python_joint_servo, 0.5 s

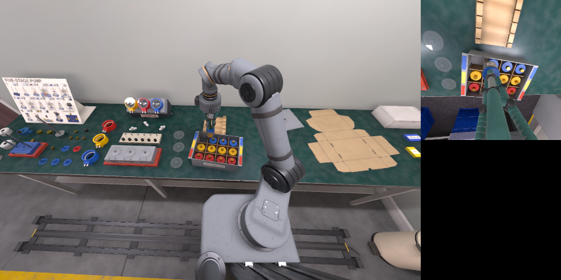R joints 27 -64 33 83 -22 77 -30, 526 168 177, -1 -1 -100, 70 -72 0, 15. Torso joints 741. Base. Head 0 54. Camera 13 169 764, 58 0 -81, 0 -100 0
arm.servo_j([0.477, -1.111, 0.568, 1.451, -0.376, 1.341, -0.515])
arm.gripper.move(0.015)
torso.move(0.741)
base.move(0.000, 0.000, 0.000)
head.move(0.000, 0.950)

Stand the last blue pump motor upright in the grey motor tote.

arm.servo_j([0.394, -1.094, 0.642, 1.388, -0.366, 1.317, -0.442])
arm.gripper.move(0.000)
head.move(-0.002, 0.950)
